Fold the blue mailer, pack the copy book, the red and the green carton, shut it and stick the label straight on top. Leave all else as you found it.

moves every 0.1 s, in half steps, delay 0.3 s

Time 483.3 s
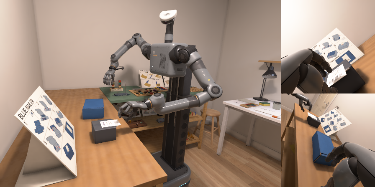C515 R434570599495598483474483405064t517507624i527587625m506587625r484587621e490466669 L478588454441577476572563529036t517480624i526427625m506427625r487460567e611554483

L485518494496500513500
L481510497497498510500
L481506495497498507500
L480504491497500507500
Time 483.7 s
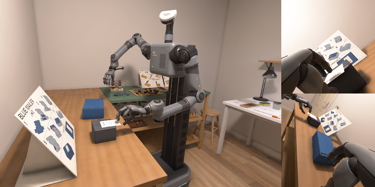C515 R434570599495598483474483405064t517507624i527587625m506587625r484587621e490466669 L475592453434571474566571526036t517480624i526427625m506427625r487460567e599569513

L482504490499500506500
L489500496e490502497
hold
hold
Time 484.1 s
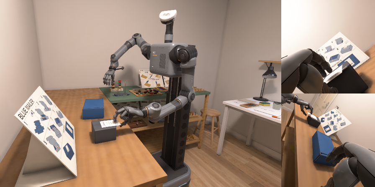C515 R433570599495598483474483405064t517507624i527587625m506587625r484587621e490466669 L471593451430566472561575525036t517480624i526427625m506427625r487460567e586571524

hold
hold
Lt500497500i500504500m500503500
Lt500495500i499506500m500505500
Lt500495500i499506500m500505500
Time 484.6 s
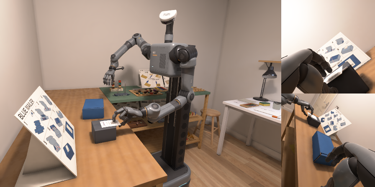C515 R434570599495598483474483405064t517507624i527587625m506587625r484587621e490466669 L470593451430565472560576525036t517480624i526427625m506427625r487460567e585572524

Lt500495500i499507500m500505500
Lt500495500i499507500m500505500
Lt500495500i499507500m500505500
Lt500495500i499507500m500505500
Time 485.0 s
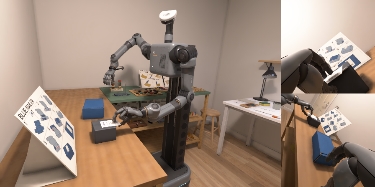C515 R433570599495598483474483405064t517507624i527587625m506587625r484587621e490466669 L470593451430566472560576525026t517475624i525433625m506432625r487460567e585572524

Lt500495500i499507500m500505500
Lt500495500i499507499m500505500
Lt500495500i500502499m500505500
Lt500495500m500505500
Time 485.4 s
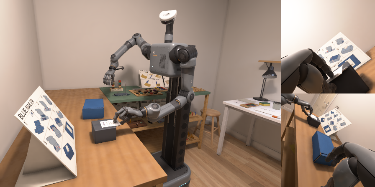C515 R433570599495598483474483405064t517507624i527587625m506587625r484587621e490466669 L470593451430566472560576525013t517469624i525441625m506438625r487460567e585572524

Lt500494500m500501500
Lt500497499i500503499m500502499
Lt500493498i500505499m500504498r500500499
Lt500493497m500505497r500500497
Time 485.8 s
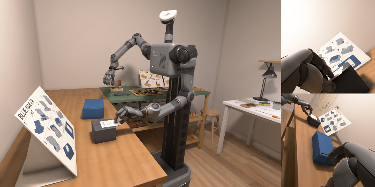C515 R434570599495598483474483405064t517507624i527587625m506587625r484587621e490466669 L470593451430565472560576525007t517466624i524443625m506441626r487460567e585572524

Lm500505498
Li500505498r500500497
L500506498t501497499
Lt501496499i500506498m500505498r500499498
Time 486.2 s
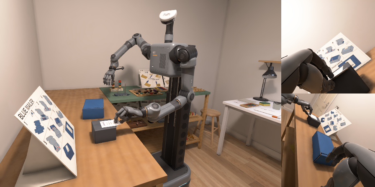C515 R434570599495598483474483405064t517507624i527587625m506587625r484587621e490466669 L470592451430565472560576525003t517462623i524443625m506442625r487460565e585572524

Lt501495499r500499498
Lt501493498i499507498r500500497
Lm500506498r500500497
Lt501492497i499508497m500506497
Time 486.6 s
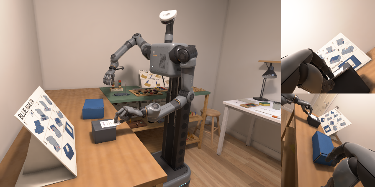C515 R434570599495598483474483405064t517507624i527587625m506587625r484587621e490466669 L470592451429565472560576525002t517462623i524444625m506442625r487459562e585572524

Lt501491497m500507497r500499498
Lr500499498
Li499508497
L504506499t501493498r500499498
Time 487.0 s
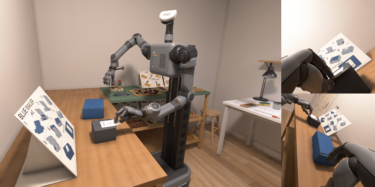C515 R434570599495598483474483405064t517507624i527587625m506587625r484587621e490466669 L470592451429565472560576525000t517460622i524444625m506443625r487459559e585572524

L506506501i499509497
L510504503500500498500e519498491
L513502504
L517500504
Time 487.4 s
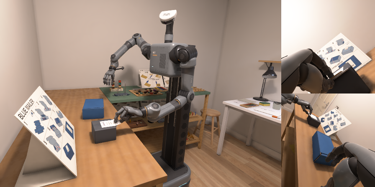C515 R433570599495598483474483405064t517507624i527587625m506587625r484587621e490466669 L470592451429565472560576525000t517460622i524444625m506443625r486458557e585572524

L519496505
L521490507
L517486508500500498500
L510482503t501491497i499508497
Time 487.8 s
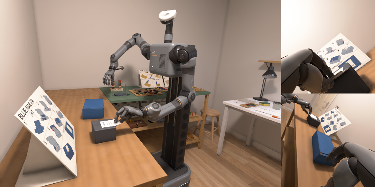C515 R433570599496599483474483405064t517507624i527587625m506587625r484587621e490466669 L471592451429565472560576524000t517459623i524444625m506443625r486457556e587571523

L506478501
L504464501502500498500
R500500502 L504450501
L505440503502500498500
